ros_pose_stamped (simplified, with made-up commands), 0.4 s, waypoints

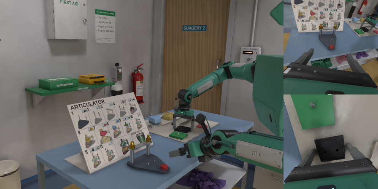R 436 -455 18, 0 0 -100, 91 -41 0, 104. L 466 192 156, 50 -71 -50, -82 -57 -1, 110. Base. Camera 537 1056 540, 10 -97 -21, -99 -11 3
right_pose: {position: {x: 0.4363, y: -0.4545, z: 0.0184}, orientation: {x: 0.840, y: 0.543, z: 0.001, w: 0.001}}
right_gripper: {position: 0.1037}
left_pose: {position: {x: 0.4656, y: 0.1920, z: 0.1561}, orientation: {x: 0.766, y: -0.402, z: 0.447, w: 0.228}}
left_gripper: {position: 0.1100}
base: {forward: 0.0000, left: 0.0000, turn_left: 0.000}

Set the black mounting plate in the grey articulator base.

right_pose: {position: {x: 0.4365, y: -0.4545, z: 0.0184}, orientation: {x: 0.841, y: 0.541, z: 0.001, w: 0.000}}
right_gripper: {position: 0.0626}
left_pose: {position: {x: 0.4654, y: 0.1921, z: 0.1561}, orientation: {x: 0.766, y: -0.402, z: 0.447, w: 0.228}}
base: {forward: -0.0001, left: -0.0001, turn_left: 0.000}
